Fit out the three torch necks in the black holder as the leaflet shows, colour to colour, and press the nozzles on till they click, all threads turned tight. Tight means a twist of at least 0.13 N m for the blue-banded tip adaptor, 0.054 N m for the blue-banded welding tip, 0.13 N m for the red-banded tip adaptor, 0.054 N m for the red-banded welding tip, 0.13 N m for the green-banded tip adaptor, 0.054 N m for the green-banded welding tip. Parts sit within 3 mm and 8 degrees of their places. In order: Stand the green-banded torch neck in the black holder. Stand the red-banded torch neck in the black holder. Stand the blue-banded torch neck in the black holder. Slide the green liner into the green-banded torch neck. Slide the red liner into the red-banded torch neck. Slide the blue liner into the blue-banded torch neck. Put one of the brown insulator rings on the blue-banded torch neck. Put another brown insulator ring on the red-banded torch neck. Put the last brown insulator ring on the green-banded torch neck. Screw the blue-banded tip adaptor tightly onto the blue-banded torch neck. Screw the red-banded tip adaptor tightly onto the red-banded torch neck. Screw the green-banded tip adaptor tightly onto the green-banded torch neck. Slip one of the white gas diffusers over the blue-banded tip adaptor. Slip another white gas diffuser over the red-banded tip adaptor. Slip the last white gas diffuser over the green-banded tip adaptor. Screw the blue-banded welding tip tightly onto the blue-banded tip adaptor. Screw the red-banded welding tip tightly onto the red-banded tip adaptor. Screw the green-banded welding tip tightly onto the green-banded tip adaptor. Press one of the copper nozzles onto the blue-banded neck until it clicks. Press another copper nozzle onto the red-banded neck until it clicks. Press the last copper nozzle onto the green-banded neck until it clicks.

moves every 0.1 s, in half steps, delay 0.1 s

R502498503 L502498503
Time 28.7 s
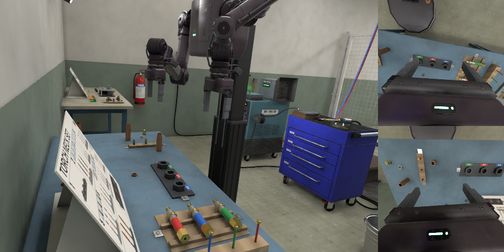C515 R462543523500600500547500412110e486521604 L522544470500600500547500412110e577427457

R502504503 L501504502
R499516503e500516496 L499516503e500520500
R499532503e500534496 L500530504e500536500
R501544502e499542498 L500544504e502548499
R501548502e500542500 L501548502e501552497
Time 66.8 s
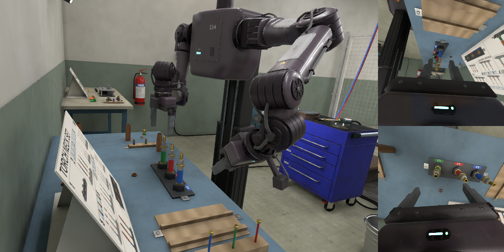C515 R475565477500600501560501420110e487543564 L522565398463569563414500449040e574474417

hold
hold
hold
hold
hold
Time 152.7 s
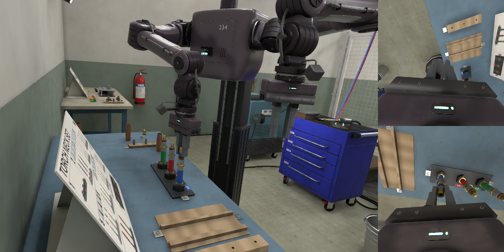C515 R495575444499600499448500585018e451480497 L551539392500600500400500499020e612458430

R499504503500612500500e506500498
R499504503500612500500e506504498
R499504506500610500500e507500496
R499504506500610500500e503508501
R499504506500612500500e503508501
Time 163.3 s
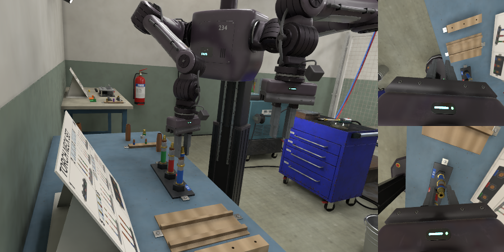C515 R495575444500600500435500424027e456465494 L551539392500600500400500499020e613459430

R500500504500386500500e503504498
R499500503500396500473e503500498
R499498503500436500500
R499498503500478500500
R499498503500496500500
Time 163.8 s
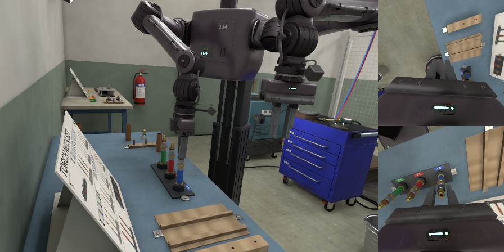C515 R495575444500600500522500403027e456464494 L551539392500600500400500499020e613458430

hold
hold
R500498504500508500500
R500498504500548500500
R499498503500592500500
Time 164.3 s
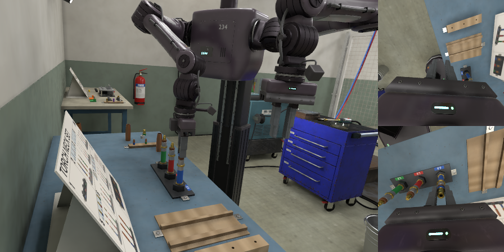C515 R495575444500600500522500402018e456465494 L551539392500600500400500499020e613458430

R499498503500610500500
R498498504500614500500
R500498504500614500500
R500498504500612500500
R500498504500612500500
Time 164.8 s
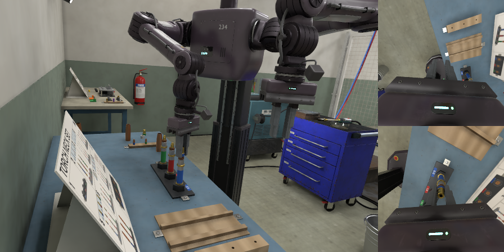C515 R495575444500600500430500429018e452474495 L551539392500600500400500499020e613458430

R500498504500614500500
R499498503500614500500e503520501
R499498503500612500500e503504501
R499498503498614501500e505498497
R500498504498614501500e505500497
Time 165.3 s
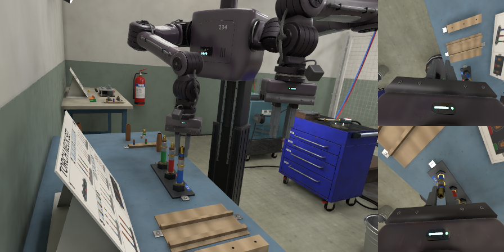C515 R495575444500600500404500529018e450480497 L551539392500600500400500499020e613458430

R500498504500612500500e507504496
R499498503500612500500e507498496
R500498504500614500500e507500496
R500498504500614500500e504506500
R499498506500614500500e507502496
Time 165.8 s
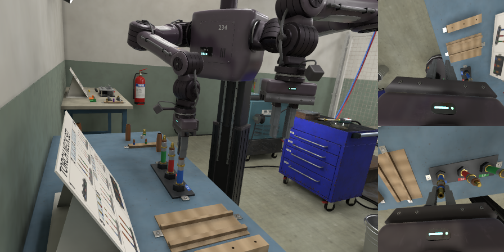C515 R495575444500600500481500598018e450480497 L551539392500600500400500499020e613458430

R499498503502614499500e508498495
R500498504502612499500e507500496
R500498504500612500500e505500497
R500498504500614500500e503506501
R500498504500614500500e503506501
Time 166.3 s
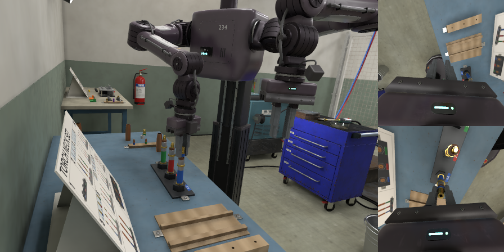C515 R495575444500600500578500563018e450480497 L551539392500600500400500499020e613458430

R499498503500614500500e503510501
R499498503500606500500
R499498503500566500500
hold
hold
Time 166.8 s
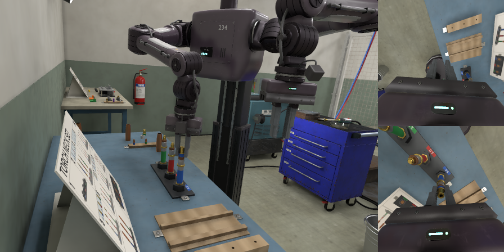C515 R495575444500600500597500474018e450484498 L551539392500600500400500499020e613458430

hold
R499498503500500500510
R499498503500500500509
hold
hold
hold
